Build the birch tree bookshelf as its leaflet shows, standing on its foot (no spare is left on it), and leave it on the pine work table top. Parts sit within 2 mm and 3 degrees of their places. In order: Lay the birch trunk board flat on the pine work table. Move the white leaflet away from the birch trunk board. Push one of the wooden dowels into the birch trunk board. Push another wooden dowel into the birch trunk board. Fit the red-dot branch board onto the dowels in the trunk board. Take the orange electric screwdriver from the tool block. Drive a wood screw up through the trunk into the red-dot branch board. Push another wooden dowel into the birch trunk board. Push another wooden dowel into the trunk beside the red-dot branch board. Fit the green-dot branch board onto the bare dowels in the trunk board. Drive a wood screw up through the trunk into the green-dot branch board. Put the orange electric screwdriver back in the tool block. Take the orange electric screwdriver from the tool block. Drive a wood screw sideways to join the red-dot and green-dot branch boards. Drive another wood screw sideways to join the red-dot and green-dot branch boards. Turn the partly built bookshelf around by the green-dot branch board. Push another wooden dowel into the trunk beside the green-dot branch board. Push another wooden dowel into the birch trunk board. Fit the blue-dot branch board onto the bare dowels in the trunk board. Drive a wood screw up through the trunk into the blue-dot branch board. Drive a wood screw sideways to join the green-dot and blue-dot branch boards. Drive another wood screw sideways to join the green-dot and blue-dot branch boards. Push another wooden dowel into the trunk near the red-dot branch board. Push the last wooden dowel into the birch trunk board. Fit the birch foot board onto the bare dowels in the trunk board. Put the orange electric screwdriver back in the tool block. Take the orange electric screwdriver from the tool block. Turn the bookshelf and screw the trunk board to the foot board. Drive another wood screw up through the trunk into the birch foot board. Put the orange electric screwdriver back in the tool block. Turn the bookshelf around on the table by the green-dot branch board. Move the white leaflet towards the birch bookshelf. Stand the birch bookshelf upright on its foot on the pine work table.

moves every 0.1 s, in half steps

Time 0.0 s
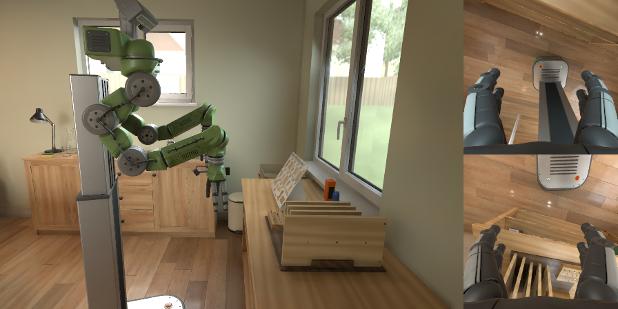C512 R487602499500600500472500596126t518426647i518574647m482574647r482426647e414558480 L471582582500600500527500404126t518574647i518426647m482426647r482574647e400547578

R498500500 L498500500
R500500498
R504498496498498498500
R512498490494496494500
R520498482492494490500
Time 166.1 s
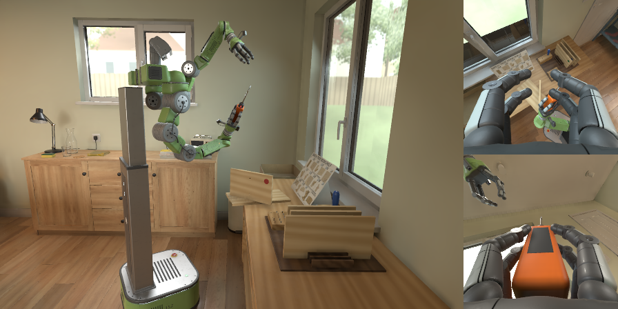C512 R509518642532417455486543411029t518478645i518524646m482526646r482476645e435577614 L523448651558573463446500416030t519523647i518477646m482477646r482523646e436460682

R420480570466494480500i502451469m502448466r501550465
R418486568468496478500i502451468m502448466r501550465
R416492566468496478500i502451468m502448466r501550465
R414498562468496476500i502451469m502448466r501550465
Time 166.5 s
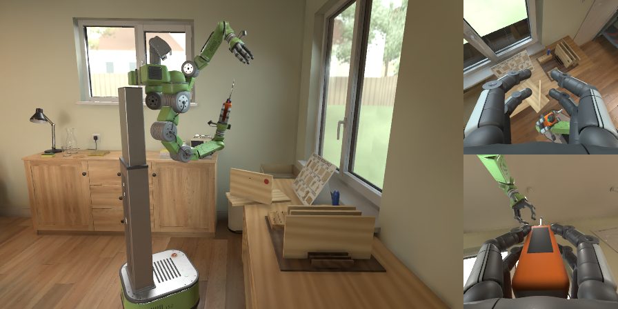C512 R491515656521405476494523403029t518478645i518524646m482526646r482476645e431577611 L523448650558573463446500416030t519523647i518477646m482477646r482523646e436460682

R414502558468496476500i502451469m502448466r501550465
R418506552472496476500i502451469m502448466r501550465
R428506544476498478500i502451469m502448466r501550465
R446504532482498484500i502451469m502448466r501550465
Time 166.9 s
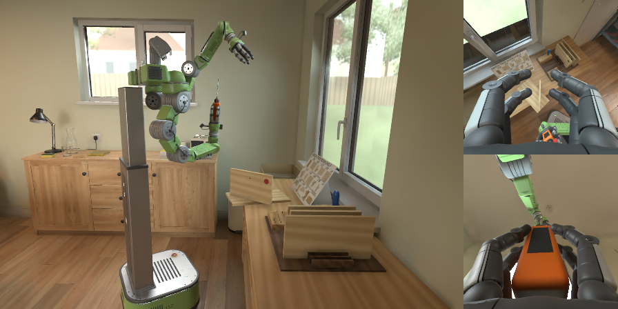C512 R476516667507400494499506400029t518478645i518523646m482526646r482476645e428577607 L523448650558573463446500416030t519523647i518477646m482477646r482523646e436460682

R464502520488498490500i502451469m502448466r501550465
R482500510494500494500i502451469m502448466r501550465
Ri502451469m502448466r501550465
Ri502451469m502448466r501550465e500486500 Le542534494
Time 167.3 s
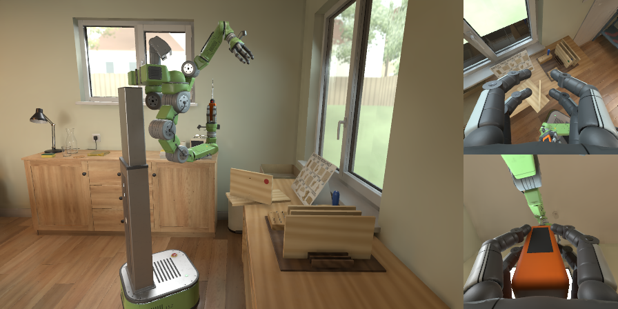C512 R470517671501400501499499400029t518478645i518523646m482526646r482476645e427577606 L523448650558573463446500416030t519523647i518477646m482477646r482523646e436460682

Ri502451469m502448466r501550465
R498498500i502451469m502448466r501550465
Ri502451469m502448466r501550465
Ri502451469m502448466r501550465
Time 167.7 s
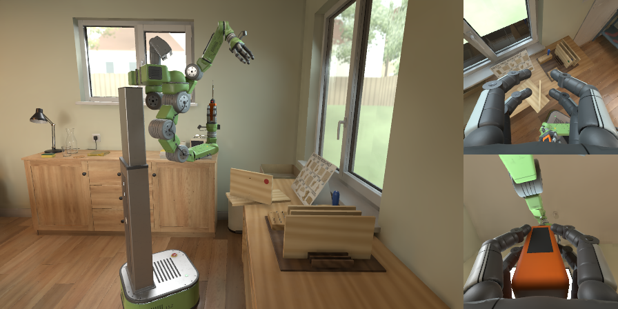C512 R471517671501400501499499400029t518478645i518523646m482526646r482476645e427577606 L523448650558573463446500416030t519523647i518477646m482477646r482523646e441464681

Ri502451469m502448466r501550465
R494498500i502451469m502448466r501550465
R494498500i502451469m502448466r501550465
Ri502451469m502448466r501550465
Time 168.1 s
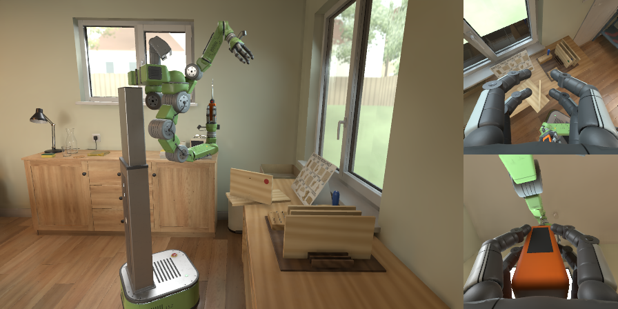C512 R470517670501400501499499400029t518478645i518523646m482526646r482476645e427577605 L523448650558573463446500416030t519523647i518477646m482477646r482523646e441464681

Ri502451469m502448466r501550465
Ri502451469m502448466r501550465
Ri502451469m502448466r501550465
R496498502i502451469m502448466r501550465 L494500502
R496506502i502451468m502448465r501550465e500504500 L494508502e506512500
R496514500i502451468m501448465r501550465e500512500 L496516500e506522500
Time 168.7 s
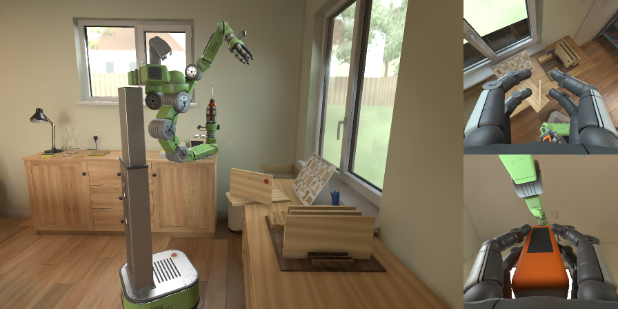C512 R470518671501400501499499400029t518478646i518523646m482526646r482476645e427577606 L523449651558573463446500416030t519523647i518477646m482477646r482523646e442465681

R498522500i502451468m502448466r501550465e500520500 L496524500e504528500
R498530500i502451468m502448466r501550465e500524502 L496532500e504532500
R496532502i502451468m501448466r501550465e500528502 L496532502e502534500
R496530502i502451468m501448466r501550465e500530500 L496532502e502532500
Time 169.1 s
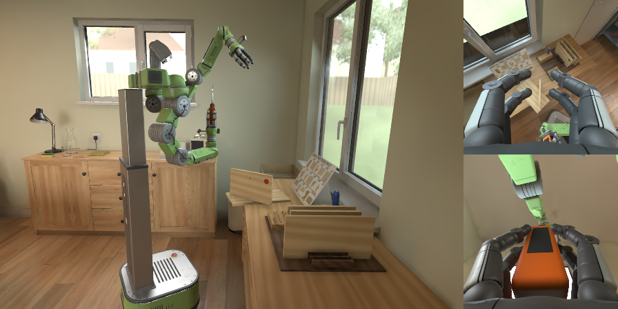C512 R470524670501400501499499400029t518478646i518523646m482526646r482476645e427582606 L523455650558573463446500416030t519523647i518477646m482477646r482523646e442472681

R496528500i502451468m501448466r501550465e500532500 L494530502e502530500
R496528500i502451468m501448466r501550465e500532500 L494528500e500530500
R496526500i502451468m501448466r501550465e500530500 L494526500e500528500
R496526502i502451468m501448466r501550465e500528502 L496528500e500530502
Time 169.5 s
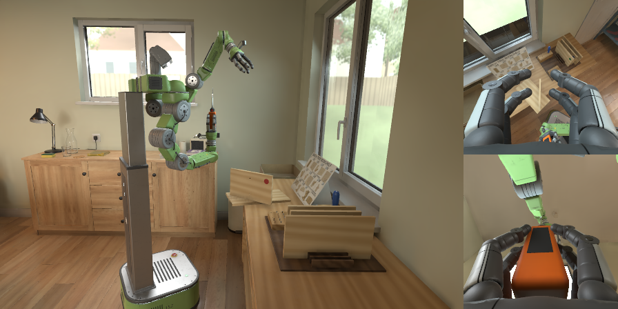C512 R470531670501400501499499400029t518478646i518523646m482526646r482476645e427588606 L523462650558573463446500416030t519523647i518477646m482477646r482523646e442478681

R498526502i502451468m501448466r501550465e500528502 L496528502e500530502
R498526502i502451468m501448466r501550465e500530500 L496528502e502530500
R496526500i502451468m501448466r501550465e500530500 L496528502e502528500
R496526500i502451468m501448466r501550465e500530500 L494528500e502528500
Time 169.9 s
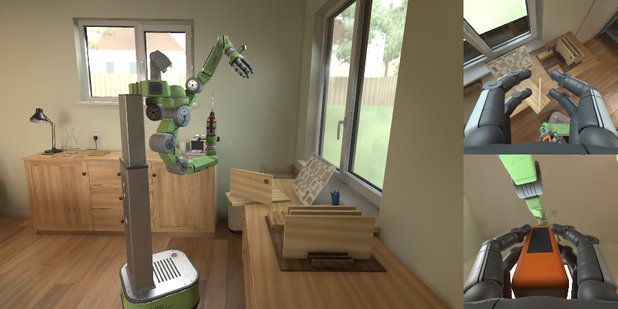C512 R470537671501400501499499400029t518478646i518523646m482526646r482476645e427595606 L523468651558573463446500416030t519523647i518477646m482477646r482523646e442485681

R496528500i502451468m501448466r501550465e500530500 L494530500e502532500
R496528500i502451468m501448466r501550465e500530500 L494530500e502532500
R496528500i502451468m501448466r501550465e500530500 L496530500e502530500
R498526502i502451468m501448466r501550465e500530500 L496528502e500528502
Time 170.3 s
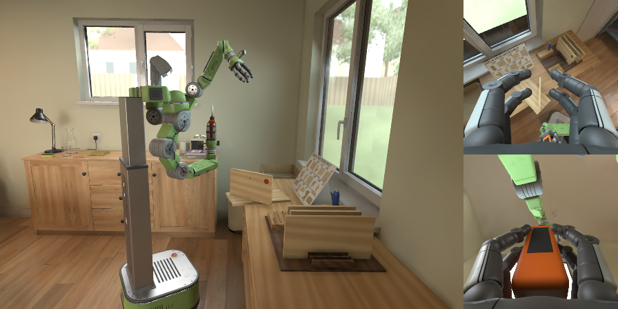C512 R470543670501400501499499400029t518478646i518523646m482526646r482476645e427601606 L523474650558573463446500416030t519523647i518477646m482477646r482523646e442491681

R498528502i502451468m501448466r501550465e500530502 L496528502e500530502
R496528500i502451468m501448466r501550465e500530500 L496528502e502530500
R496524500i502451468m501448466r501550465e500530500 L496526500e500528502
R496524500i502451468m501448466r501550465e500530500 L496528500e500528500
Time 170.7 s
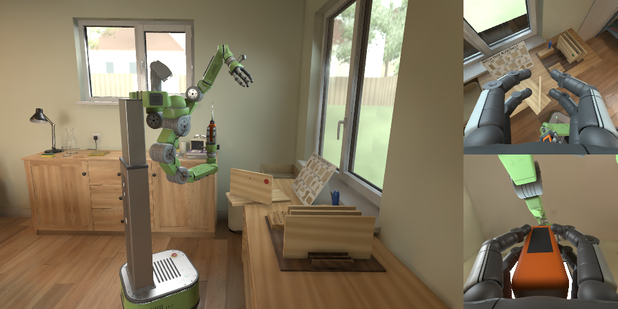C512 R470550671501400501499499400029t518478646i518523646m482526646r482476645e427608606 L523481650558573463446500416030t519523647i518477646m482477646r482523646e442497681

R496528500i502451468m501448466r501550465e500530502 L494530500e502530500
R498530502i502451468m501448466r501550465e500530500 L496530500e502532500
R498528502i502451468m501448466r501550465e500530502 L496530502e502530500
R498528500i502451468m501448466r501550465e500530500 L496530502e502532500
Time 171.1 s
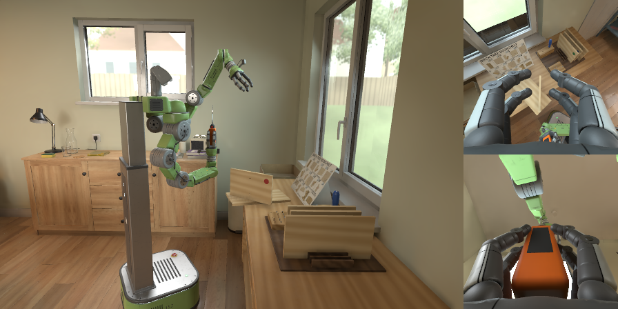C512 R470557671501400501499499400029t518478646i518523646m482526646r482476645e427614606 L523487650558573463446500416030t519523647i518477646m482477646r482523646e442504681

R496526500i502451468m501448466r501550465e500530500 L496528502e500530502
R496526500i502451468m501448466r501550465e500530500 L496526500e500528500
R496526500i502451468m501448466r501550465e500530500 L494528500e502530500
R496528500i502451468m501448466r501550465e500530500 L494530500e502530500
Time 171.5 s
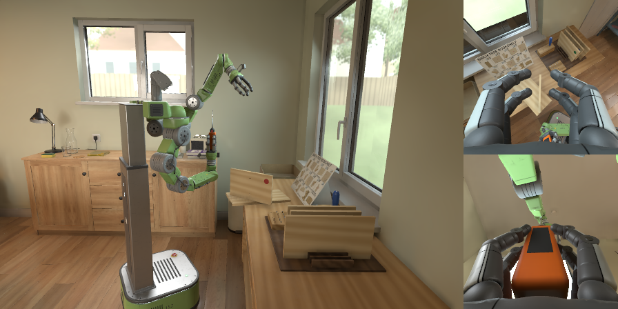C512 R470562670501400501499499400029t518478646i518523646m482526646r482476645e427620606 L523493650558573463446500416030t519523647i518477646m482477646r482523646e442510681

R498528502i502451468m501448466r501550465e500530500 L496530500e502530500
R498528502i502451468m501448466r501550465e500530502 L496530502e502530500
R498526502i502451468m501448466r501550465e500530500 L496528502e502530500
R496526500i502451468m501448466r501550465e500530500 L496528502e502528500
